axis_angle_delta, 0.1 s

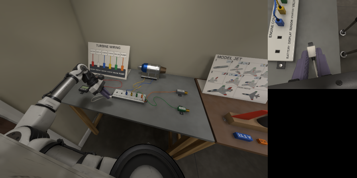R 576 309 84, 3 -59 -80, -96 -25 15, 16. Camera 248 25 545, 68 21 -70, 30 -95 0

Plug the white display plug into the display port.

position: 1.1 -0.6 3.5; rotation: -0.15 0.61 0.77 22.5; gripper: 0.0
